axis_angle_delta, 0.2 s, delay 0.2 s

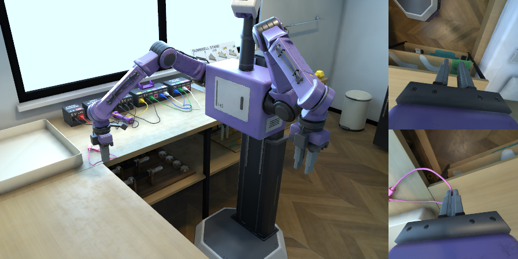R 606 -234 71, 1 0 -100, 13 99 0, 3. L 330 486 276, 0 0 -100, 0 100 0, 24. Base. Camera 1095 913 801, -57 -68 -45, -77 64 0

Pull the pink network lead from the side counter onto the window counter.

right position: -3.9 -5.4 8.8; rotation: -0.02 1.00 -0.07 0.4; gripper: 0.0
left position: 0.0 0.0 0.0
base: 0.0 0.0 0.0
